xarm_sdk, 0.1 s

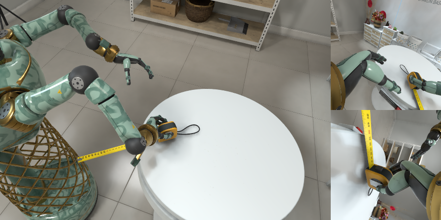R 479 -315 171, 80 -8 -60, 10 99 0, 30, tips 14 19 104, 17 61 105, 3 61 105. L 457 -133 261, 8 -86 -51, -98 -16 11, 80, tips 12 7 104, 18 -85 105, 3 -86 106. Camera 219 -744 847, 33 57 -75, 90 -44 6
right.set_servo_cartesian([479.0, -315.2, 170.8, 179.9, 53.1, 174.0])
right.set_gripper_position(315)
right.move_thumb(14.0, 18.7, 104.3)
right.move_index(16.8, 61.2, 105.1)
right.move_middle(3.2, 61.1, 105.0)
left.set_servo_cartesian([456.6, -132.9, 261.2, 167.7, -58.6, -70.4])
left.set_gripper_position(842)
left.move_thumb(12.1, 6.9, 104.3)
left.move_index(18.0, -85.4, 105.2)
left.move_middle(3.5, -85.6, 105.5)

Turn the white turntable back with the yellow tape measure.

right.set_servo_cartesian([488.1, -364.3, 171.2, 179.7, 53.0, 164.0])
right.set_gripper_position(158)
right.move_thumb(14.5, 47.8, 93.3)
right.move_index(16.7, 41.8, 99.2)
right.move_middle(3.4, 49.9, 101.9)
left.set_servo_cartesian([456.4, -132.6, 261.3, 167.7, -58.7, -70.3])
left.set_gripper_position(843)
left.move_thumb(12.0, 7.1, 104.2)
left.move_index(18.1, -85.5, 105.1)
left.move_middle(3.3, -85.5, 105.5)
